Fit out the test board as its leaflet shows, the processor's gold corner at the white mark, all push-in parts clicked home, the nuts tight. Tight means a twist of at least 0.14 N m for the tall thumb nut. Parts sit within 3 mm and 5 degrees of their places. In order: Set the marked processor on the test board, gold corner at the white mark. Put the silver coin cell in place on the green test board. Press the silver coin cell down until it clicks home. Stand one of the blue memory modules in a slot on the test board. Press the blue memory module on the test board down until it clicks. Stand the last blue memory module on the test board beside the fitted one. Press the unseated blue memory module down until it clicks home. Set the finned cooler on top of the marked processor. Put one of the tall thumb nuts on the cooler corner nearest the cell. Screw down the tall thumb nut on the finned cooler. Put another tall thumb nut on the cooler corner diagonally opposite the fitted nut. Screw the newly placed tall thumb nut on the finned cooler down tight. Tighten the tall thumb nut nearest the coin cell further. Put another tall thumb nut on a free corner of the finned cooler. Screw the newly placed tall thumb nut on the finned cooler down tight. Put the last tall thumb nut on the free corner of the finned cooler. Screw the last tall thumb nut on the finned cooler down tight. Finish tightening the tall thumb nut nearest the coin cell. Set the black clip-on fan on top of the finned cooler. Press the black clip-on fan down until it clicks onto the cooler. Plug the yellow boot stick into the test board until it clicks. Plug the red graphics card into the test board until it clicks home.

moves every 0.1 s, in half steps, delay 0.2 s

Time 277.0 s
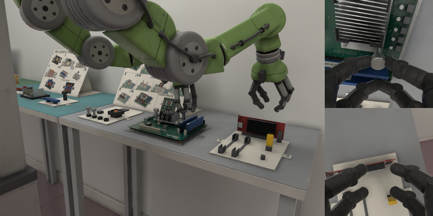C514 R584541437530590530571500429030t518477647i518523647m482523647r482477647e505504373 L524558478517598488557500582012t518512645i518484645m482497645r482505645e449504444

L491496491500568500500
L493496493500542500500
L495496496500516500500
hold
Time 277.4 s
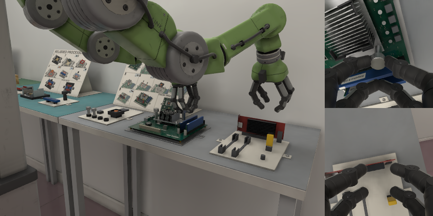C514 R584541437530591530571500429030t518477647i518523647m482523647r482477647e505504373 L523558477509598481589500545012t519512645i518484645m482497645r482505645e452500446

hold
L496496498500496500500t500469481i500544470m500542465r500459467
L496496501500492500500t500488495i500518493m500517491r500483492
L498496501500480500500t500501500i500500501m500500501r500500501
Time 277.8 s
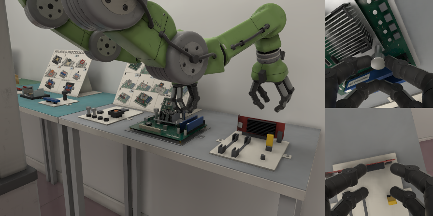C514 R584541437530591530571500429030t518477647i518523647m482523647r482477647e505504373 L523558476509598481591500542012t519512645i518484645m482497645r482505645e452500446

L500496503502460499500t500501500i500499500m500499500r500501500
L502498506502428499500t500501499i500499499m500499499r500501499
L504498509500398500500t500501499i500498499m500499498r500501498
L503500510500388500500t500505500i500495500m500494500r500506500
